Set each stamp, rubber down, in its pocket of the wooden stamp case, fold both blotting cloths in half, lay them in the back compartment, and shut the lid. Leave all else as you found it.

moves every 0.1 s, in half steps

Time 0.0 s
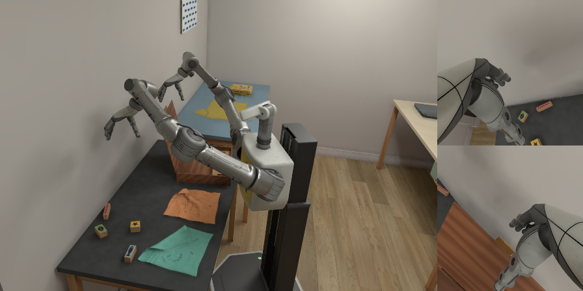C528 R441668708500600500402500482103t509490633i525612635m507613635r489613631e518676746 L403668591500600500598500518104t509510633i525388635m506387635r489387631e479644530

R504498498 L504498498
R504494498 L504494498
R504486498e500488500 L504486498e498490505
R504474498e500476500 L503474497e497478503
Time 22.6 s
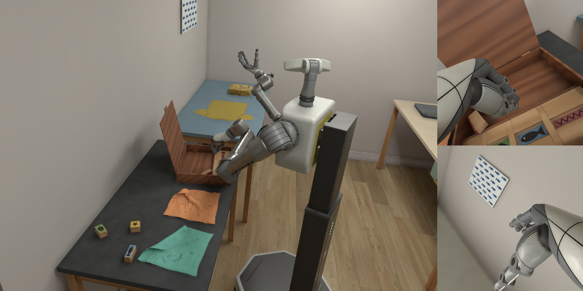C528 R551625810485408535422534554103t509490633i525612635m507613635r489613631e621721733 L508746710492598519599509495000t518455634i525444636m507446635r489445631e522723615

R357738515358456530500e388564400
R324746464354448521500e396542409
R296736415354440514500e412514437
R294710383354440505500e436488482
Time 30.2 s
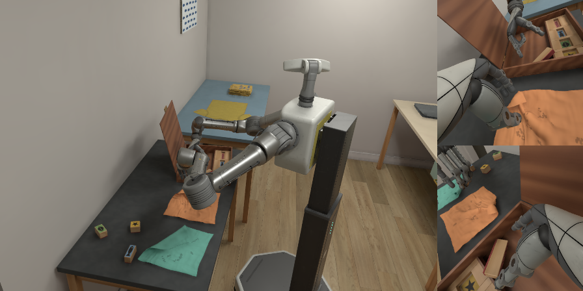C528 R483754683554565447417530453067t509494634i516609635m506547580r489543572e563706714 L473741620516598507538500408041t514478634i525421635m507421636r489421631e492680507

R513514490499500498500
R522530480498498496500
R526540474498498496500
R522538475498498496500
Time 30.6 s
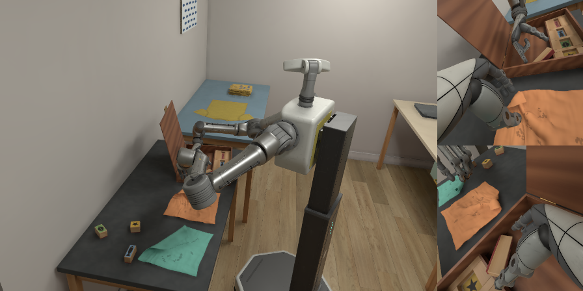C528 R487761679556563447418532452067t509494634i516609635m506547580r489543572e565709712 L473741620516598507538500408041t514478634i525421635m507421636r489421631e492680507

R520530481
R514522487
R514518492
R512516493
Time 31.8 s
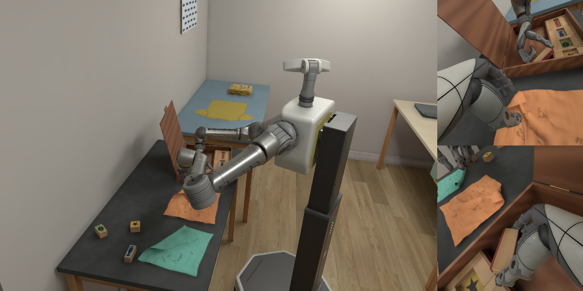C528 R490767676557563447419532451060t510499634i517604635m506547580r489543572e568714710 L473741620516598507538500408041t514478634i525421635m507421636r489421631e492680508

Rt500503500i499500500
Rt500506501i500494501m500500499r500500499
Rt500514501i500486502m500500496r500500497
Rt500521501i501478502
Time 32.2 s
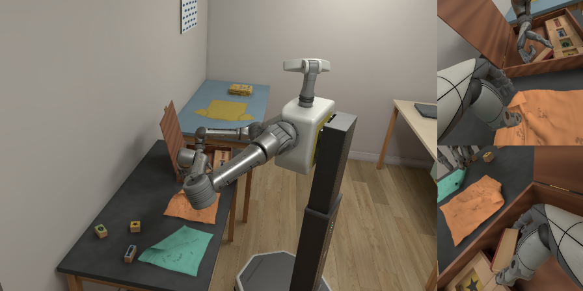C528 R490767676557563447419532451058t510500634i516603636m507547578r489543570e568714710 L473741620516598507538500408041t514478634i525421635m507421636r489421631e492680508

Rt500520500m500500497r500500497
Rt500521500i501479501m500500497r500500497
Rt500521501m500500497r500500497 L504498500
Rt500521501m500500497r500500497
Rt500521501m500500497r500501497
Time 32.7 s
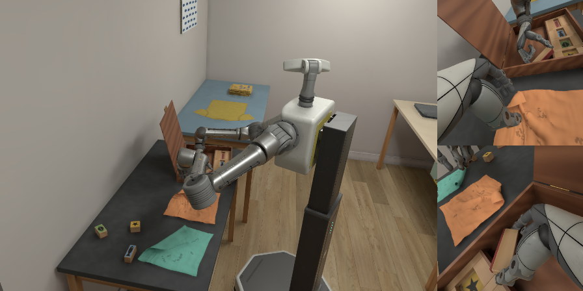C528 R490767676557563447419532451058t510500634i517601636m507547573r489543565e568714710 L473741620516598507538500408041t514478634i525421635m507421636r489421631e492680507

Rt500521501m500500497r500501497
Rt500521500m500500497r500501497
R503494501t500522500m500500497r500501497
R503482501503500503500t500522500
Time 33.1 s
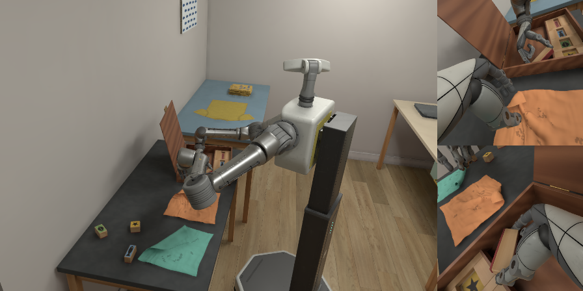C528 R490766676557563447419532451058t510500634i517601636m507547569r489545561e568713710 L473741620516598507538500408041t514478634i525421635m507421636r489421631e492680507

R502472506509500505500t500521501m500501498r500501499
R503470512517500510500t500521501r500502499
R500470515525500513500t500521501
R501472517529500518500t500521500
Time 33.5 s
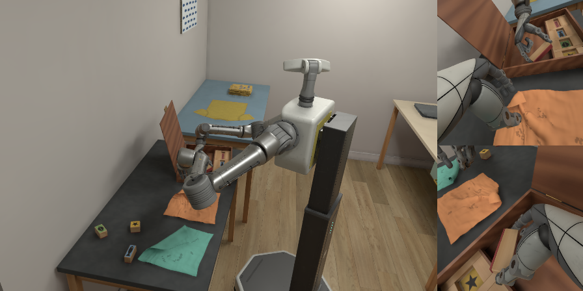C528 R489761679551574457416533456058t510500634i517601636m507548568r489547560e571714715 L473741620516598507538500408041t514478634i525421635m507421636r489421631e492680507

R499472518533500521500t500521500
R500474520535500520500t500521500
R500478520535500520500t500521501e515490526
R499484522535500520500t500521501
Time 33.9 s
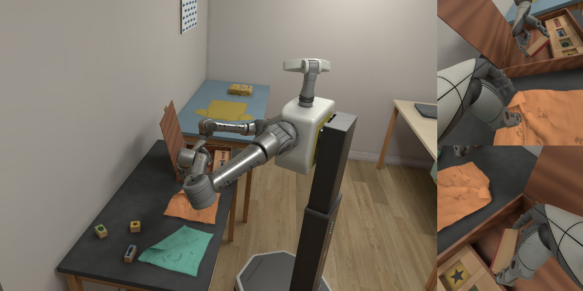C528 R488757683541588475412530463058t510500634i517601636m507548568r489547560e576713720 L473741620516598507538500408041t514478634i525421635m507421636r489421631e492680507

R498490525533500521500t500521501
R495496524533500521500t500522500
R496498526535500520500t500521500
R496498526535500520500t500521500
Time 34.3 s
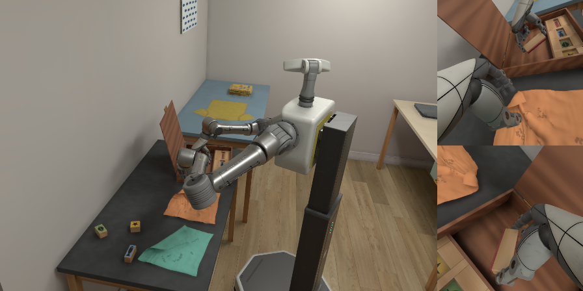C528 R486756690526597501407525471058t510500634i517601636m507548568r489547560e579713723 L473741620516598507538500408041t514478634i525421635m507421636r489421631e492680507

R496498526535500520500t500521501
R496500526535500520500t500521501
R496500526535500520500t500521501
R496500526535500520500t500522500
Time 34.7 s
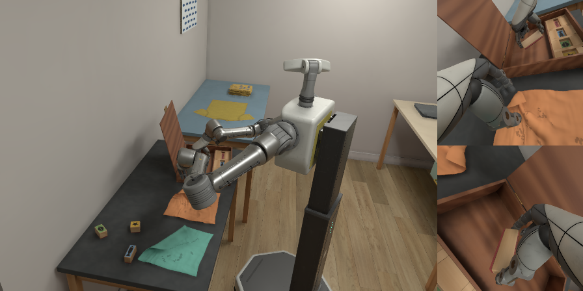C528 R484757697512596525404518477058t510500634i517601636m507548568r489547560e582714724 L473741620516598507538500408041t514478634i525421635m507421636r489421631e492680507

R496500526535500520500t500522500
R495502524535500520500t500522500
R495502524535500520500t500521501
R494502527535500522500t499521501
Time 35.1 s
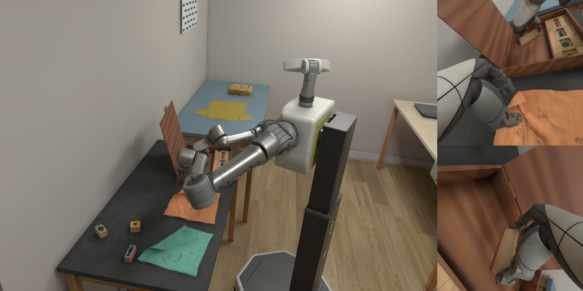C528 R482757703499588548402509480058t510500634i517601636m507548568r489547560e584716724 L473741620516598507538500408041t514478634i525421635m507421636r489421631e492680507

R495502528535500522500t499521501
R497504528535500520500t500522500
R494504527535500520500t500522500
R494506527535500520500t499521500
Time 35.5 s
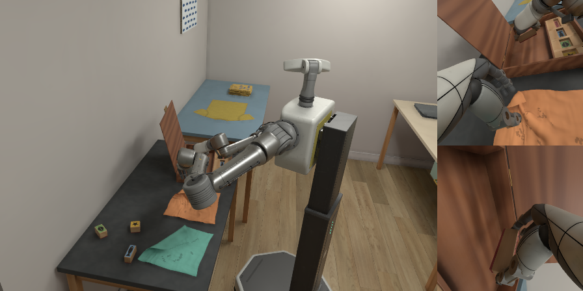C528 R480757709487572568402500482058t510500634i517602636m507548568r489547560e587719723 L473741620516598507538500408041t514478634i525421635m507421636r489421631e492680508

R496510526532500519500t499521500
R499526518523500514500t499521500
R499536509512500508500t499521501e501508491
R502526504t499521501i500480501e498504494
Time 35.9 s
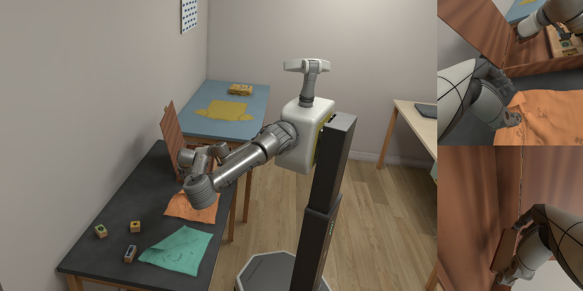C528 R479762713482560578402495481058t510500634i517601636m507548568r489547560e588721720 L473741620516598507538500408041t514478634i525421635m507421636r489421631e492680508

Rt499521501
R503500501500498500500t499522500
Rt500522500
Rt500522500
Rt499521500
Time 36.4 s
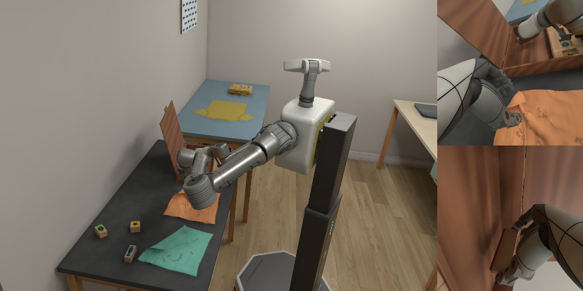C528 R479763713481560578402495481058t510500634i517601636m507548568r489547560e589722720 L473741620516598507538500408041t514478634i525421635m507421636r489421631e492680507

R503508501500502500500t499521500
R503518501t499521500
R503520501t499521501
R503516501t499521501
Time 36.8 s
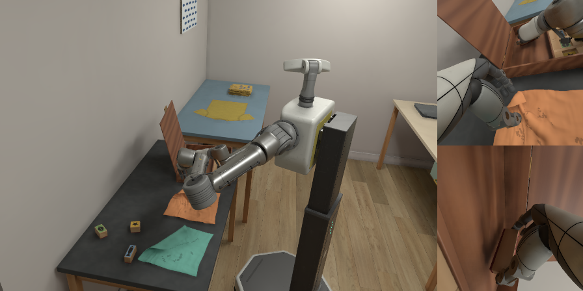C528 R478766713482560578402495482058t510500634i517601636m507548568r489547560e589723719 L473741620516598507538500408041t514478634i525421635m507421636r489421631e492680507

R502512499t499521501
R502510499t499516501i501485501
Rt500505501i500495501
Rt500499500i500501500
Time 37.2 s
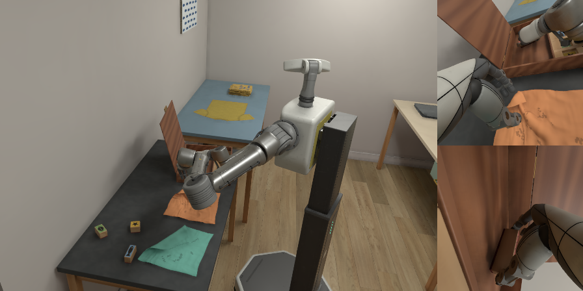C528 R478768713482560578402495481060t510499634i517602636m507548568r489547560e589723718 L473741620516598507538500408041t514478634i525421635m507421636r489421631e492680507

R503498501
hold
Rt500499500i500501500
Rt500498500i500503500
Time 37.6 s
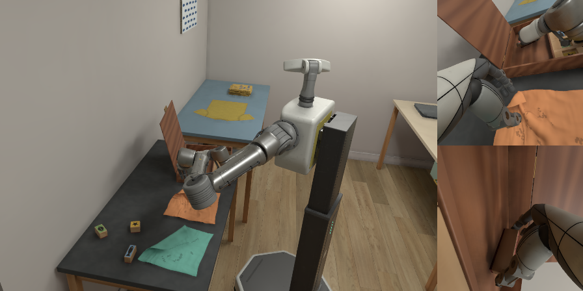C528 R478768713482560578402495481062t510498634i517604636m507548568r489547560e589723718 L473741620516598507538500408041t514478634i525421635m507421636r489421631e492680508

Rt499494499i500506499m500499504r500499503
Rm500499507r500497506
Rm500498508r500497507
Rm500500507r500498507
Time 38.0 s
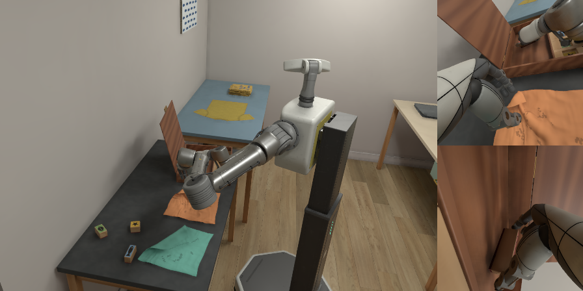C528 R478768713482560578402495481069t509492633i517609635m507547575r489544566e589723718 L473741620516598507538500408041t514478634i525421635m507421636r489421631e492680508

Rt500499500m500500505r500499505
Ri500501500
Rm500500502r500500502
hold
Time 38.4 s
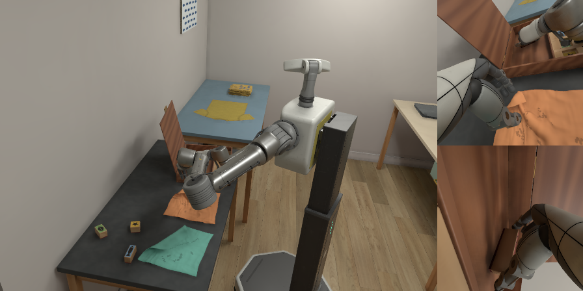C528 R478768713482560578402495481071t509491633i517611635m507547580r489543571e589723718 L473741620516598507538500408041t514478634i525421635m507421636r489421631e492680508

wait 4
R503496501
R504492498
R506476489
R509456481498500501500t501504501i500498501
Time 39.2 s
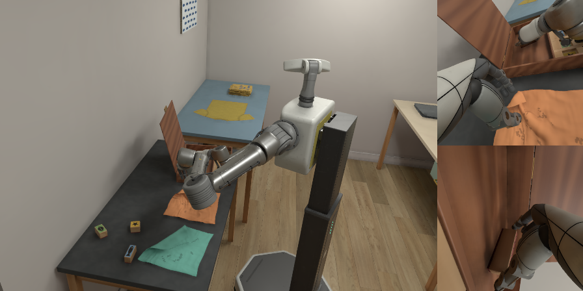C528 R479767713482560578402495481071t509491633i517611635m507547580r489543571e589723719 L473741620516598507538500408041t514478634i525421635m507421636r489421631e492680508

R517432493491502499500t501507501i499495501e501482523
R525418518481504495500t502510500i500491500
R530416550473506492500t502510500i500492500
R533420573466506491500t502510500i500494499 L502498506
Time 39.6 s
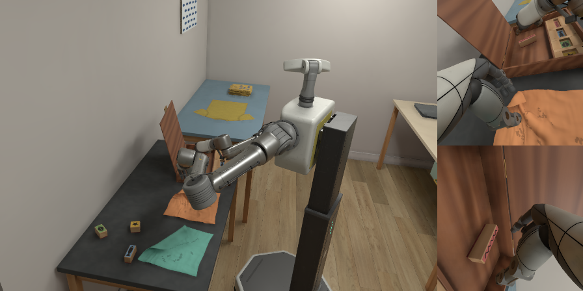C528 R483752715485570570401495484056t511501634i516600636m507547580r489543571e592718726 L473741620516598507538500408041t514478634i525421635m507421636r489421631e492680508

R537426587464506491500t501504500i500494499e539446572 L505500526500502500500
R540434589464506491500t501505500i500496500e544440573 L506502554500504500500
R544444594464506491500t501506500i500495500 L507506584498506501500
R548456597466506491500t502509500i500495500 L507508603498506501500
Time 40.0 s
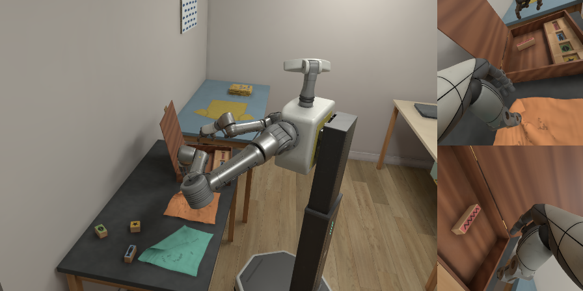C528 R491739732492586550401498489046t512508634i516595636m507547580r489543571e602707741 L474742630517598506536500407041t514478634i525421635m507421636r489421631e488686516

R554466601468504492500t501504500i500493500 L509506613501508502500
R556474602469504494500t501503500i500496500 L511506617501508502500
R558478601471504493500t501502500i500496500 L511506617501508502500
R556482600471506493500t500501500 L510506615501508502500
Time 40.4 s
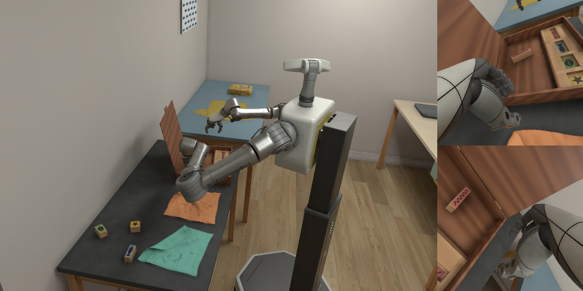C528 R503734752498595530400501492037t513514634i517588636m507547580r489543571e615695751 L475744655517598505530499405041t514478634i525421635m507421636r489421631e482695540

R556482600471506493500t500508499i500491499m500500498r500500498 L509508613501508502500
R555482598471504493500t500499500i500498500m500500501r500500501 L507508614501508502500
R555482598473504492500t499500500i500497500m500500501r500500501 L507508614503508501500
R557482598473504492500i500503500r500500501 L507506614503506501500e498500618
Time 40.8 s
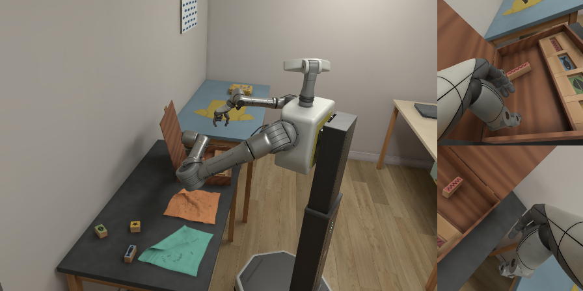C528 R514731773504599510400505494033t513516634i516584635m507547580r489543571e624684756 L477746679517599503524499403041t514478634i525421635m507421636r489421631e480699564

R555482594473504494500 L509508613502506499500
R550482587473504494500 L507510612501506502500
R540486568479504496500 L507518608501506502500
R527488547485504495500 L505522600
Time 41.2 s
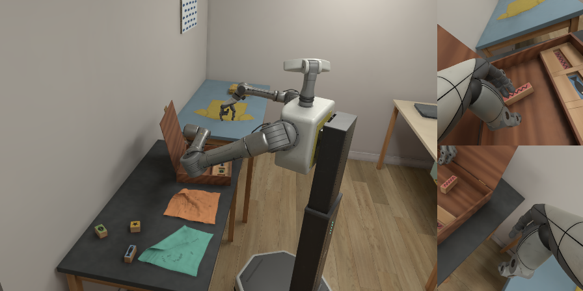C528 R525728790507599491400507496034t513516634i516585635m507547580r489543571e624678758 L479749703517598502519498402041t514478634i525421635m507421636r489421631e482697589

R514494522 L504524576
L500520552
R502498495 L499510524
R502496495
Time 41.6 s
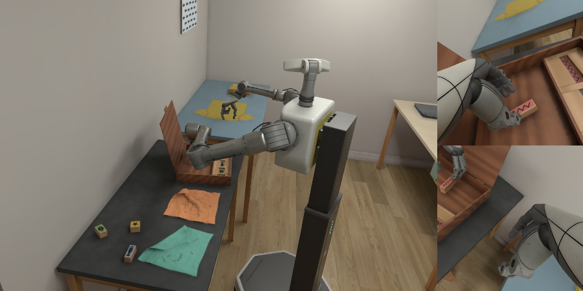C528 R527728794509599488400508497034t513516634i516585635m507547580r489543571e623677759 L480754716517599502519499402041t514478634i525421635m507421636r489421631e487697602

L498498496
hold
hold
hold
R500498496
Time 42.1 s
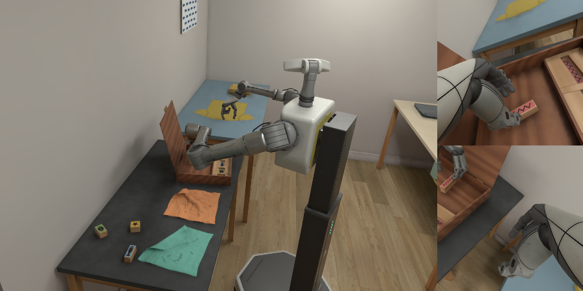C528 R527728794509599488400509497034t513516634i516585635m507547580r489543571e623677759 L479754716517599503519499402041t514478634i525421635m507421636r489421631e487698602

R499496492 L498498494
hold
hold
R501498497
hold
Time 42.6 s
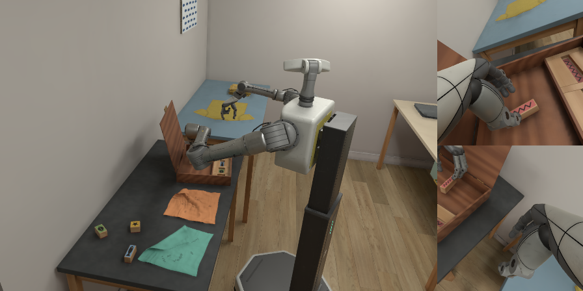C528 R526728793509599488400509497034t513516634i516585635m507547580r489543571e623677759 L479754716517599503519499402041t514478634i525421635m507421636r489421631e487698602

L501502497t501496500i500502500m500503500r500502500
L502516495t500497500i500501500m500501500r500504500
L504532494502498499500t501492499i500503500m500502500
L504542494502496499500t500498500i500501500m500502500r500501500
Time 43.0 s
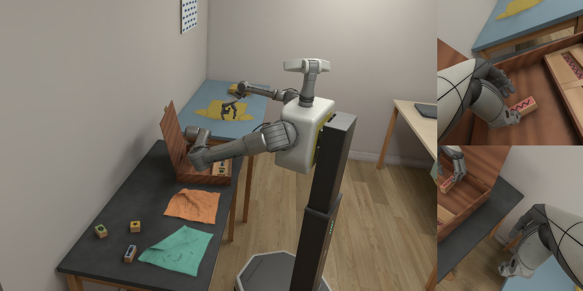C528 R526728793509599488400509497034t513516634i516585635m507547580r489543571e623677759 L479759715517598503520500402034t515473634i525423635m507423636r489424631e488699602

L503544497t500498500m500501500r500501500
L503540497500498500500t500493499i500504499m500503499
L503532497500498500500t500501500i500502500m500501500
L503516497
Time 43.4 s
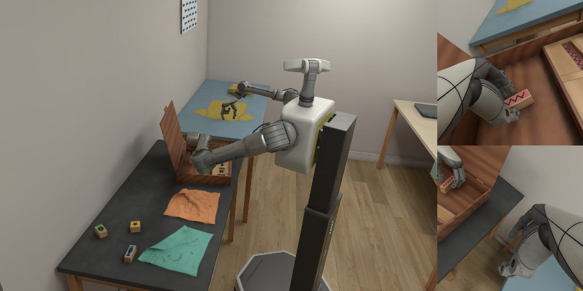C528 R526728793509599488400509497034t513516634i516585635m507547580r489543571e623677759 L479767715518598504522500402028t515470634i525425635m507425635r489425631e492703602

hold
hold
Lt500498500i500502500m500503500r500502500
Lt501496500i500505500m500505500r500505500
Lm500506500
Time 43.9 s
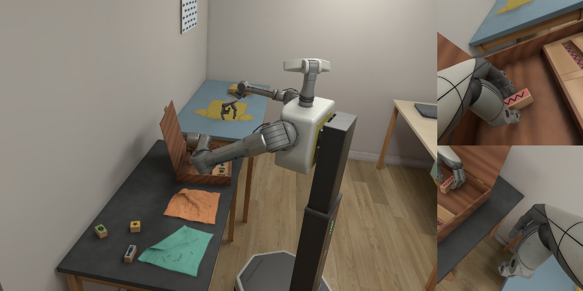C528 R526728793509599488400509497034t513516634i516585635m507547580r489543571e623677759 L479767715517598504522500402028t515471634i525427635m507427636r489427631e492704602

Lt501496500i500505500m500506500r500505500
Lt501497500i500505500m500506500r500505500
Lt500497500i500505500m500506500r500505500
Lt500497500i500505500m500506499r500505500
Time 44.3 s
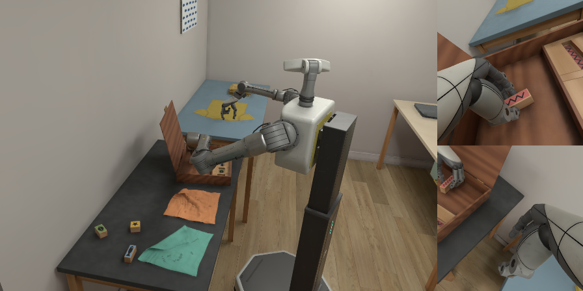C528 R526728793509599488400509497034t513516634i516585635m507547580r489543571e623677759 L479767715517598504522500402018t516468634i525433635m507434636r489433631e492704602

Lt500501500i500505500m500500499r500505500
Lt500499500i500501500m500502499r500505500
Lt501492498i500503499m500503499r500505500
Lt502484496i499505498m499505499r500502499
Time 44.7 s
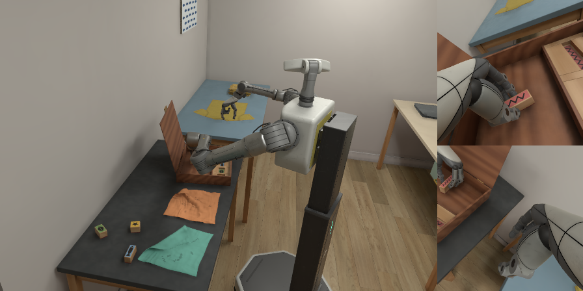C528 R526728793509599488400509497034t513516634i516585635m507547580r489543571e623677759 L479766715517598504522500402018t515469634i525435636m507435635r489437632e492704602

Lt502480494i499508497m499506498r500502499
L500492496t502482495r500503499
L500470496t502482495i499510497m500506498r500503499
L503442497501498502500t502483495
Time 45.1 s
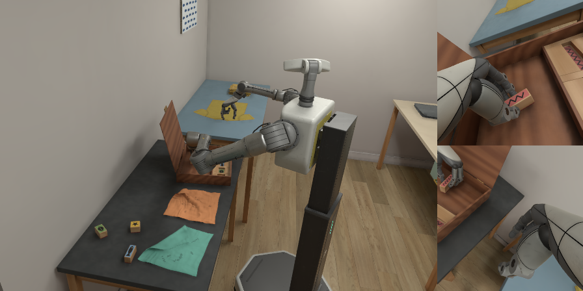C528 R526728793509599488400509497034t513516634i516585635m507547580r489543571e623677759 L479766715517598504522500402015t516467634i525435635m506436635r489437632e491703602

L507414501502494499500t501482495e477468497
L514406503500488500500t501482495
L526430511500476500500t501482494
L538464517500466500500t501482494
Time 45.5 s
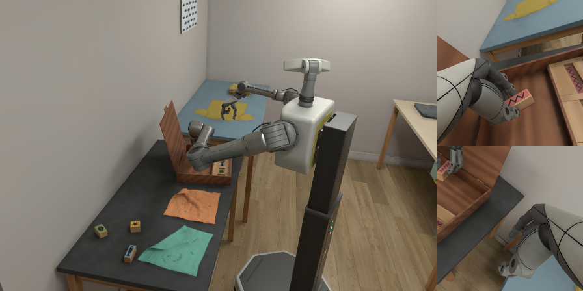C528 R526728793509599488400509497034t513516634i516585635m507547580r489543571e623677759 L482748717516599506531501405014t516467634i525436636m506437636r489438632e488699600

L545488518499462498500t501482494
L545494518500462500500t501482494m500506497
L543498519500460500500t501483494
L543498519500460500500t501483494
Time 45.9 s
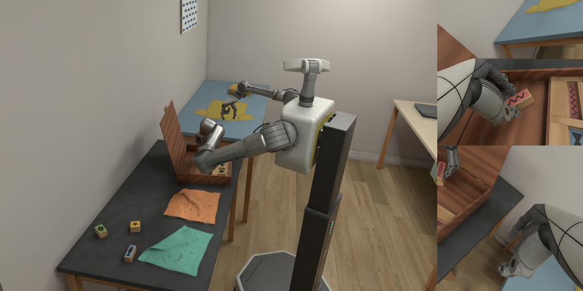C528 R526728793509599488400509497034t513516634i516585635m507547580r489543571e623677759 L491746721515598510556500417014t516467634i525436636m507437635r489438632e495706605

L545498518500462500500t501482495
L545498518501462502500t501482495i498509497
L545498518501462502500t501482495
L545498518500462500500t501482495
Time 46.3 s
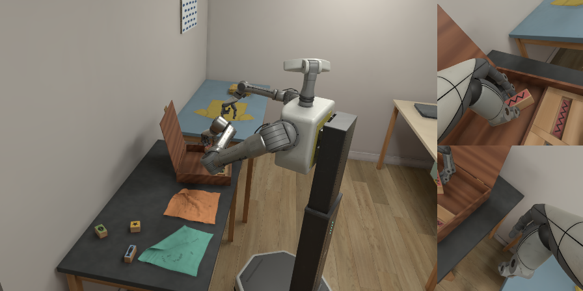C528 R526728793509599488400509497034t513516634i516585635m507547580r489543571e623677759 L498746725512598514575500434014t516467634i525436636m507437635r489438632e505711613

L543498519500462500500t501482495e549500553
L543498519498460501500t501482495e537482556
L545496518498462501500t501482495e526468556
L545496518500462500500t501482495e522460558
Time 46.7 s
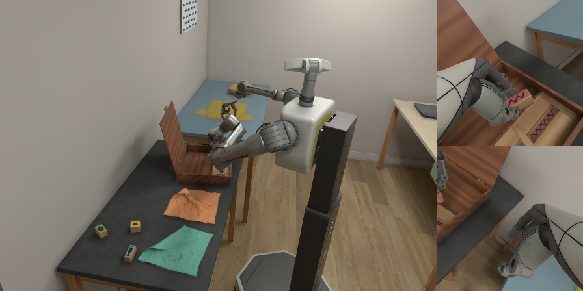C528 R526728793509599488400509497034t513516634i516585635m507547580r489543571e623677759 L507746729508598516590500457014t516467634i524436636m507437635r489438631e512709624

L543496519500462500500t501482495e525456559
L540502518500462500500t501482495e532458560
L538520517500466500500t501482495e541468554
L531536513500474500500t501482495e540478544
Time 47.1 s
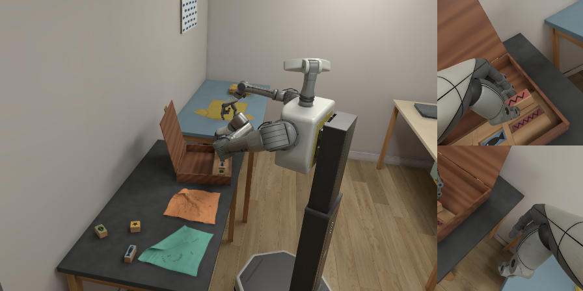C528 R526728793509599488400509497034t513516634i516585635m507547580r489543571e623677759 L516748734502598518599500486014t516467635i524436636m507437635r489438631e519701635

L517544504500486500500t501482494e525486528
L504538498t501482494e509488516
L498522496t501482494
Lt501482495
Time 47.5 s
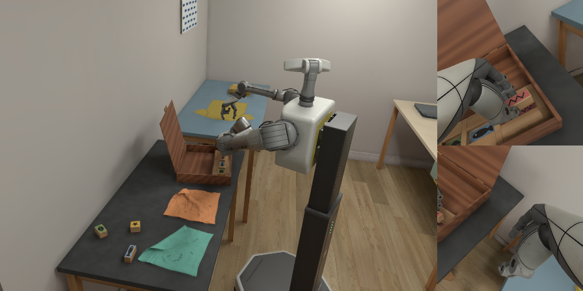C528 R526728793509599488400509497034t513516634i516585635m507547580r489543571e623677759 L518756735501598518600500493014t516467634i524436636m507437635r489438631e521699637

L503498497500500500500t501482495
Lt501482495
L501498497500502500500t501482495
L497504499500506500500t501482494e495490504
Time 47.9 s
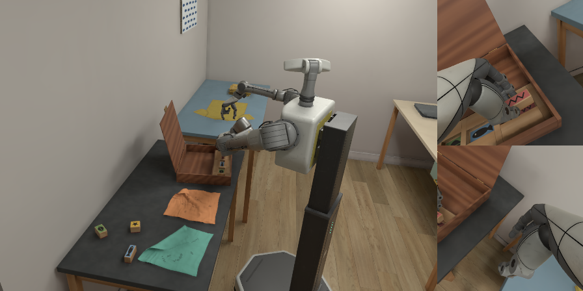C528 R526728793509599488400509497034t513516634i516585635m507547580r489543571e623677759 L518756735501598518600500492014t516467635i524436636m507437635r489438631e521699638

L495510498498508501500t501482494e493488503
L497514497498506501500t501482494e497490503
L501518497t501482495e502492506
L501518497t501483495e505492507
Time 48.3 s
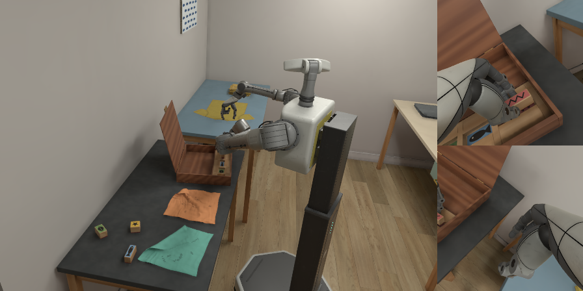C528 R526728793509599488400509497034t513516634i516585635m507547580r489543571e623677759 L518760736502599517599500488014t516467634i524436636m507437635r489438631e520697638

L501514497t501483495e505492507
L500510496t501482494e502492506
L500508496t501482494e502492506
Lt500482494e504494505
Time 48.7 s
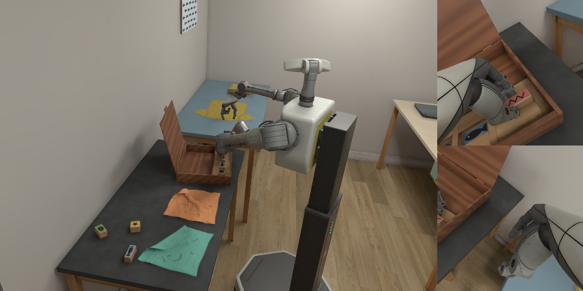C528 R526728793509599488400509497034t513516634i516585635m507547580r489543571e623677759 L518763735502599517599500488014t516467634i524436636m507437635r489438631e519696639

L501500497t500483495
Lt500483495
Lt500483495
Lt500488497i500506498m500504499r500502499
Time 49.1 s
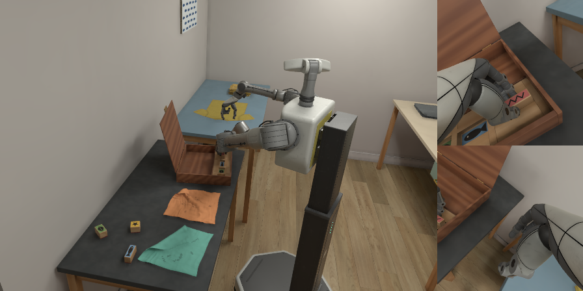C528 R526728793509599488400509497034t513516634i516585635m507547580r489543571e623677759 L518763736502599517599500488014t516467634i524436636m507437635r489438631e520696639

Lt500497500i500501500m500501500r500501500
Lt500501500i500499500m500499500r500499500
hold
Li500499500m500499500r500499500
Lt500501500i500499500m500499500r500498500
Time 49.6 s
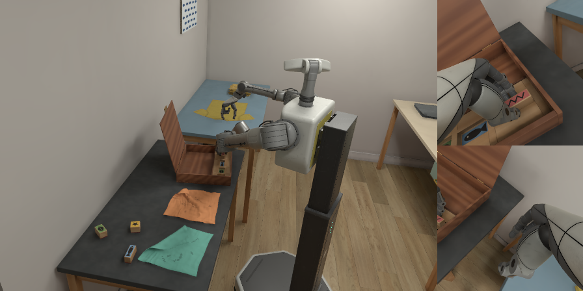C528 R526728793509599488400509497034t513516634i516585635m507547580r489543571e623677759 L518763736502599517599500488018t515469635i524434636m507435636r489437632e520696639

Lt499503500i500496500m500496500r500496500
Lt499507499i500491499m500491499r500490500
Lt499505500i500492500m500492500r500490500
Lt500502500i500495500
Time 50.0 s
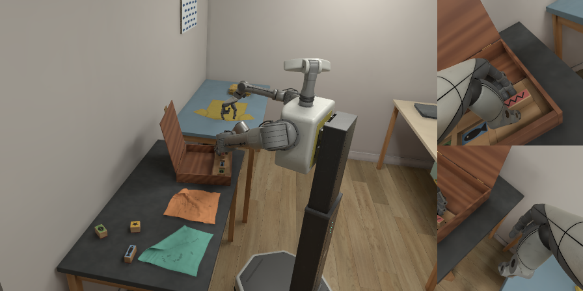C528 R526728793509599488400509497034t513516634i516585635m507547580r489543571e623677759 L518763736502599517599500488031t515474634i525427635m507428635r489428632e520696639

Lt500499500i500499500
hold
hold
Le502492504
L500496496
